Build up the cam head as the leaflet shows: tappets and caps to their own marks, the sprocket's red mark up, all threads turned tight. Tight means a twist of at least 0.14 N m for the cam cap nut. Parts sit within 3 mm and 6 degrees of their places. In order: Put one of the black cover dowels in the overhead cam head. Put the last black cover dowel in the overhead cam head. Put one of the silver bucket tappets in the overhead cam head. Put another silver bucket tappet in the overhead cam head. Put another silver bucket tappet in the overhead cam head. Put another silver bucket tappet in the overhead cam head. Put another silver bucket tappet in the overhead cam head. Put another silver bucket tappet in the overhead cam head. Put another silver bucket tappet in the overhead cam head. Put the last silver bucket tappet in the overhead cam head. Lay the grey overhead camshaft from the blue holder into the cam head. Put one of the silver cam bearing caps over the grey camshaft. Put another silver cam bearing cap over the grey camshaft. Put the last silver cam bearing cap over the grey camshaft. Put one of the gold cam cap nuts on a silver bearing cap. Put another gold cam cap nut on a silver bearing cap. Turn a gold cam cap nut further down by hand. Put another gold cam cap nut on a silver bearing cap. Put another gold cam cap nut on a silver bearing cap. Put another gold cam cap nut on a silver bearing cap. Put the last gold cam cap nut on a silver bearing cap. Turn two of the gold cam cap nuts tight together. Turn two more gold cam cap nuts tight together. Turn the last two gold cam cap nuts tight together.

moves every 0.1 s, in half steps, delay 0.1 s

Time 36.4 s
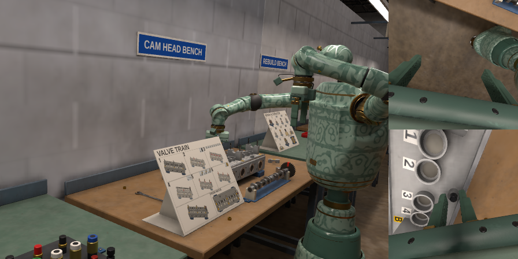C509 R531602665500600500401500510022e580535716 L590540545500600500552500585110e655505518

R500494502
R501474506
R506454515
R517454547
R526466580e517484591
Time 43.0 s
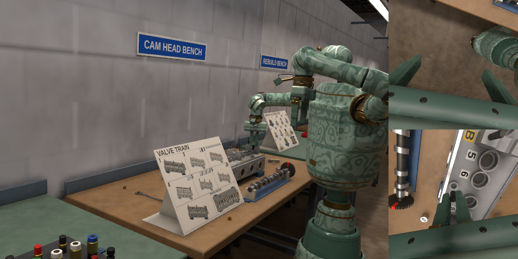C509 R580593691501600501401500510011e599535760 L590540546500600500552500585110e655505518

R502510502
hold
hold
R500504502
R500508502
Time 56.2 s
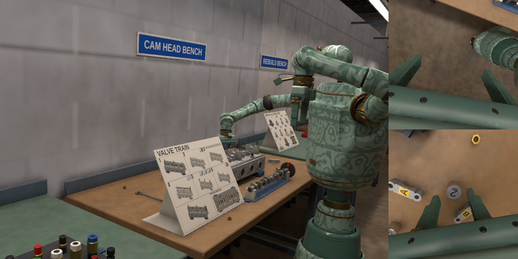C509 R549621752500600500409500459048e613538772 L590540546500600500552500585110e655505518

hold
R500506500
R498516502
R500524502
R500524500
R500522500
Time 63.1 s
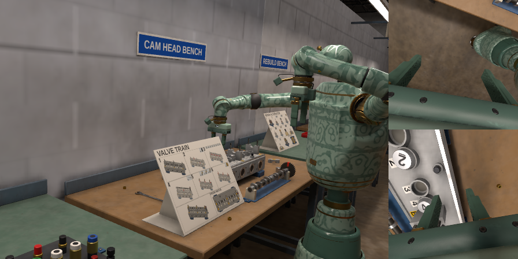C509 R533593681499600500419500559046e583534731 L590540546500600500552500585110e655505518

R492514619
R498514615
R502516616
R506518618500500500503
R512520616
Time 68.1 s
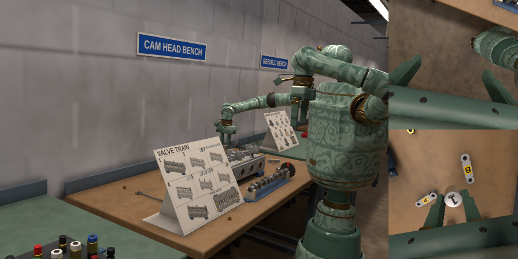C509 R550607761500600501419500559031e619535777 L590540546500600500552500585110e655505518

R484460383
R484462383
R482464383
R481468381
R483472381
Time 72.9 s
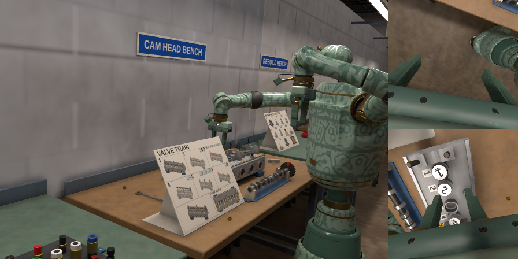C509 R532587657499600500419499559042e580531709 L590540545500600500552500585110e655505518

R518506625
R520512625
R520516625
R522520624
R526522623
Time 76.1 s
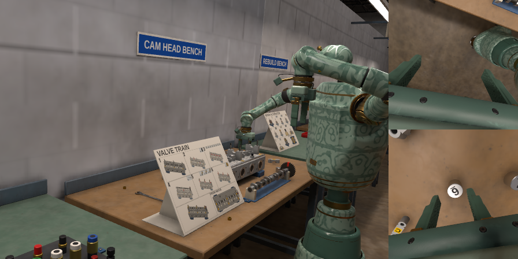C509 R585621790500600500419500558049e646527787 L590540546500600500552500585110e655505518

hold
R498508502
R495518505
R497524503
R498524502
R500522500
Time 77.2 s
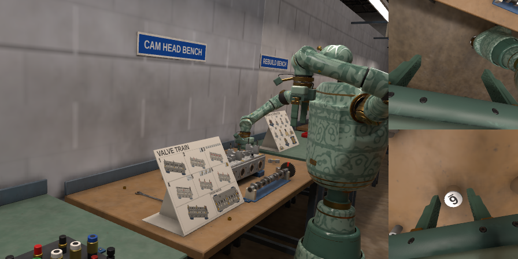C509 R584629790500600500419500558049e641529786 L590540546500600500552500585110e655505518

R500500500500500500460
R500500500500500500460
hold
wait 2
R496478491
R489454478
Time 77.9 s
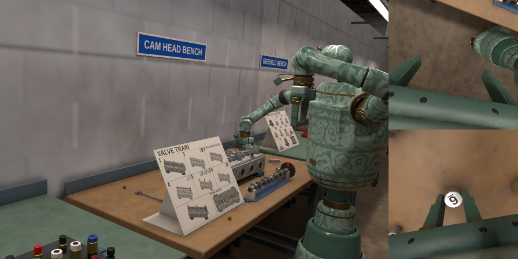C509 R584629790500600500419500558031e641530786 L590540546500600500552500585110e655505518

R472446451
R458448423
R449450409
R445450404
R449452401
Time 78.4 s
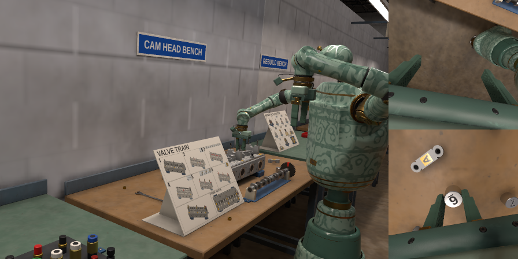C509 R575615774500600500419500558031e639529785 L590540546500600500552500585110e655505518

R454454398
R460454396e446506479
R467456393
R479458390
R489462388
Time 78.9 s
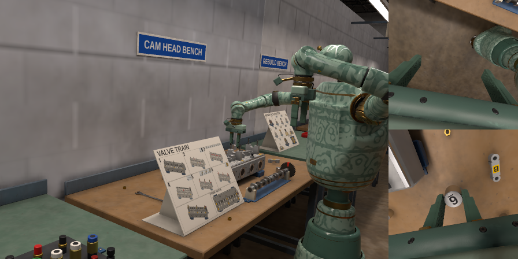C509 R562602746500600501419500559031e625532780 L590540546500600500552500585110e655504518

R499464387
R507466386
R513470384
R517472385
R519476395
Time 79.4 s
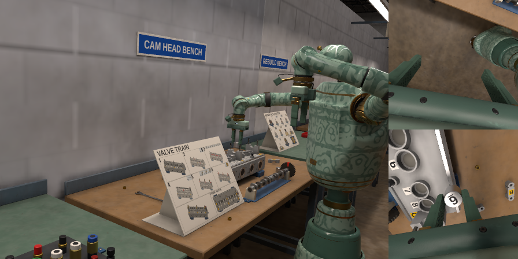C509 R562593714500600501419499559031e608534769 L590540546500600500552500585110e655504518

R516484410
R512502436
R508516461
R504514483
hold
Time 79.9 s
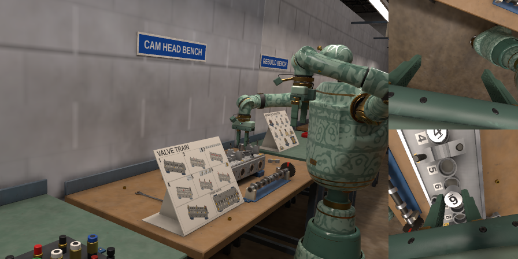C509 R566591693500600501419500558031e597536758 L590540545500600500552500585110e655505518

R502500500498500500500
hold
hold
R500498502
hold
R500504500
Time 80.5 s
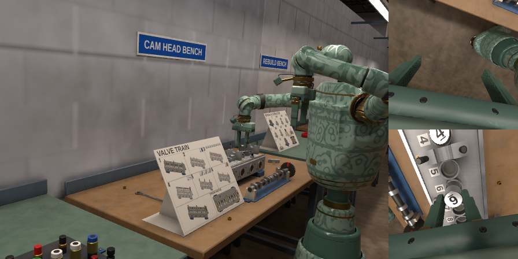C509 R566592692500600500419500559031e597536758 L590540546500600500552500585110e655505518

R500512500
R498518502
R500522502
R500522500
R500522500
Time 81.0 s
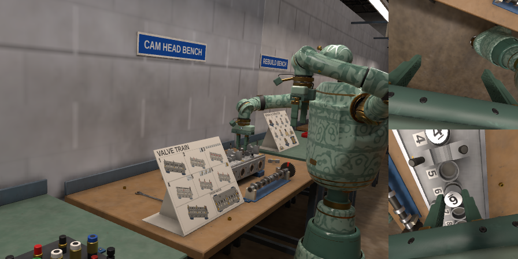C509 R565597692500600500419500558031e597538757 L590540546500600500552500585110e655505518

R500518500
R502516500
R502512500
hold
hold
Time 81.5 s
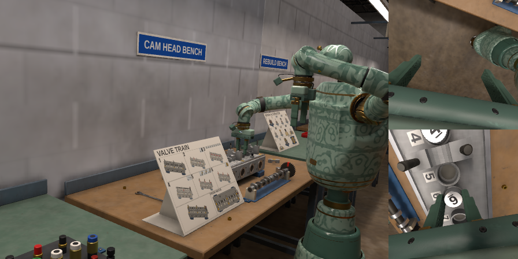C509 R565601692500600500419500559031e598541757 L590540546500600500552500585110e655505518

R500500500500500500511
hold
hold
hold
R500494502
R501474506
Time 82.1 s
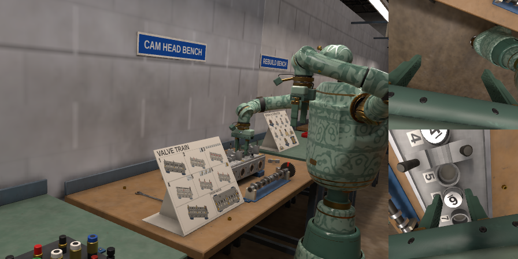C509 R565601692500600500419500559042e598541757 L590540546500600500552500585110e655505518

R500456516
R499464548
R498480582
R498500607
R496514616500500500504
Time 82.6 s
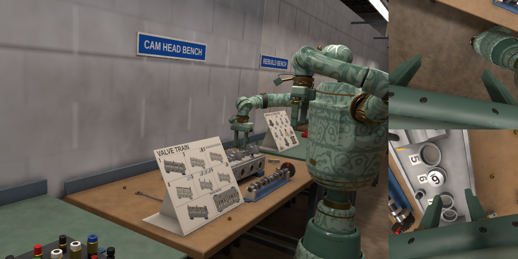C509 R565594706500600500419500559042e603536764 L590540545500600500552500585110e655505518

R495522620
R496526618
R496526618
R494526618
R495526620
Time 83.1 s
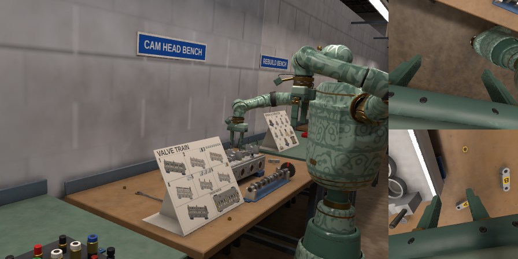C509 R563600739500600499419500558046e621533778 L590540546500600500552500585110e655505518

R496526618502500500503
R496526616
R496526618
R496526618
R494526618
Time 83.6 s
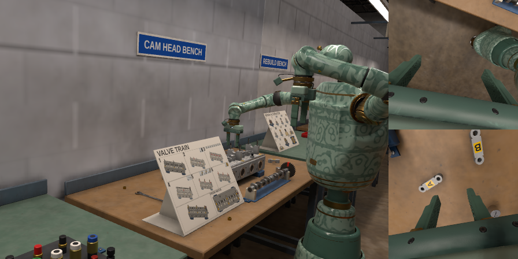C509 R562608772501600500419501558049e630532782 L590540546500600500552500585110e655505518

R494526618
R496526616
R495526606
R494530592e458518477
R495532561e460522476
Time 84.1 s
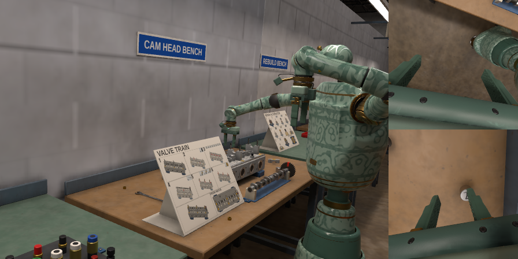C509 R562616803501600499419501559049e627535780 L590540546500600500552500585110e655505518

R495530532
R499522513
hold
hold
hold
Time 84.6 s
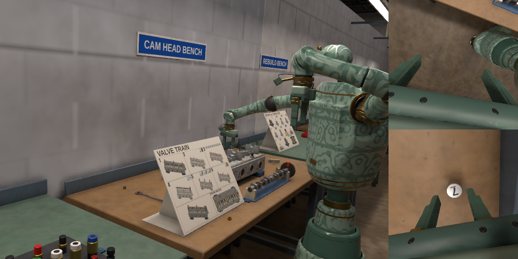C509 R561621810500600500419500558049e620540776 L590540546500600500552500585110e655504518

R498508500
R496518501
R496524501
R500524500
R500522500
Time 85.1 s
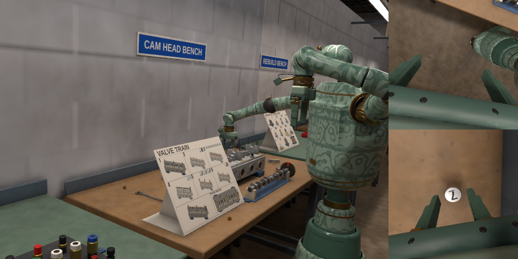C509 R560625810500600500419500558049e617543774 L590540546500600500552500585110e655504518

R500518500
R500510500
hold
hold
R502500500500500500460
R500500500500500500460
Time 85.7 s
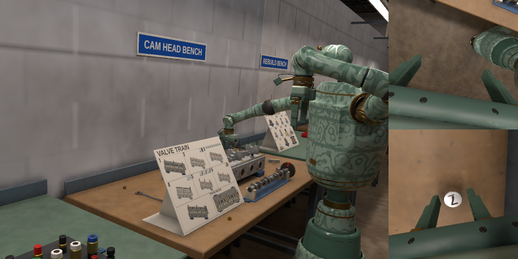C509 R560629810500600500419500558049e615545772 L590540546500600500552500585110e655504518

R500498500500500500460
R500498500500500500490
R502498500500500500490
R502500498500500500490
hold
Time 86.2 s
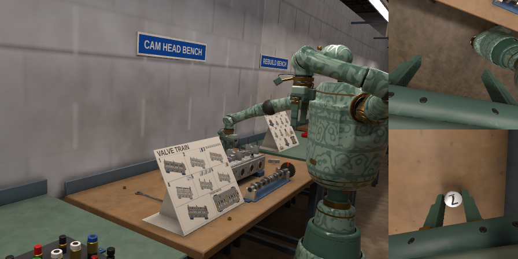C509 R560629810500600500419500558031e615545772 L590540546500600500552500585110e655504518

R500498500
hold
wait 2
R497476488
R496452472
R491444441
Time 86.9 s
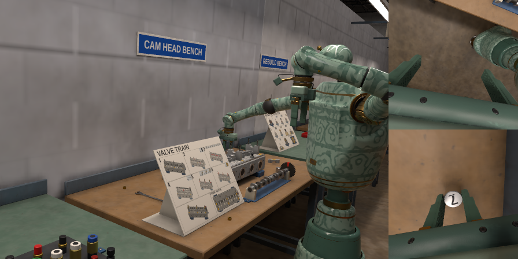C509 R560625808500600501419500558031e617544773 L590540546500600500552500585110e655504518

R485446405
R481450389
R480452386
R484454385
R487454382
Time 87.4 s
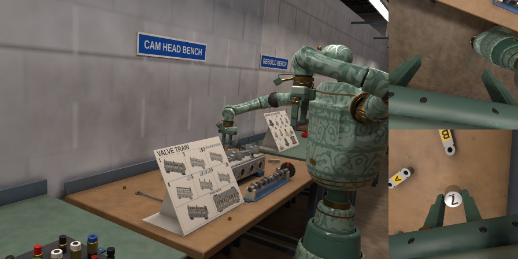C509 R555611781500600501419500558031e624534779 L590540546500600500552500585110e655504518

R495454380
R503456380
R514460380
R524462380
R534464381
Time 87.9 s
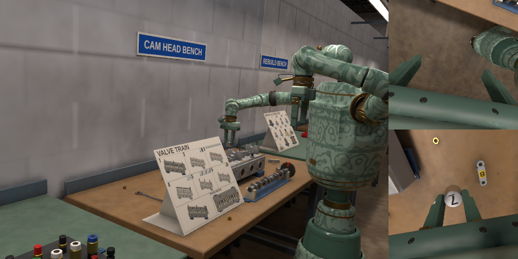C509 R556599749500600501419499559031e621532778 L590540546500600500552500585110e655504518

R543466383e474492485
R550470386
R552472388
R550476394498500498500
R545484410
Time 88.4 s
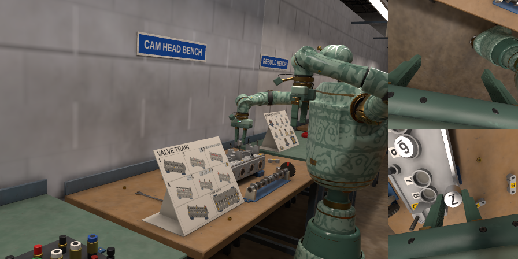C509 R568591717500600501419499559031e614531774 L590540546500600500552500585110e655505518

R534502433
R519516459
R508514482
hold
hold
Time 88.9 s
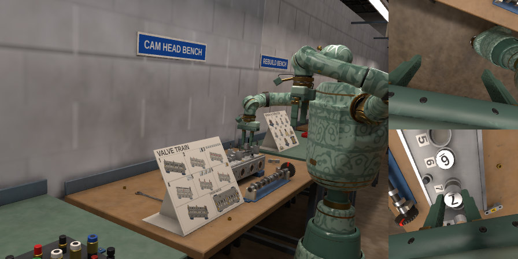C509 R574592705500600500419500559031e607534769 L590540546500600500552500585110e655505518

hold
R502506500500500502500
R502516502
R502522502
R500524500
R500522500
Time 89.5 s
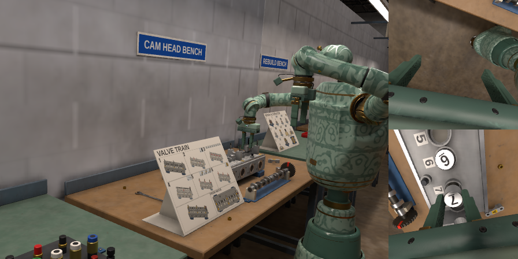C509 R574595705500600500419500559031e608535769 L590540546500600500552500585110e655505518

R502520500
R502516500
R500514500
hold
hold
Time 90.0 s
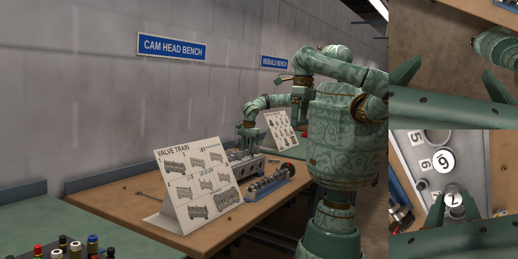C509 R574601705500600500419499559031e608537768 L590540546500600500552500585110e655505518

hold
R500500500500500500511
hold
hold
hold
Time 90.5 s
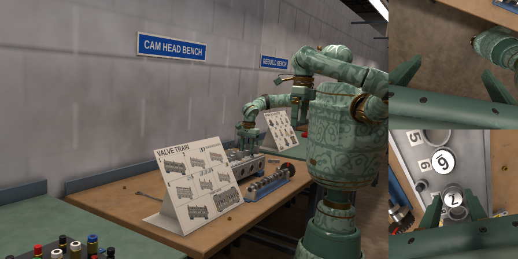C509 R574601705500600500419500559042e608537768 L590540546500600500552500585110e655505518

R502486502
R502464502
R502438500
R500414500
R500400500
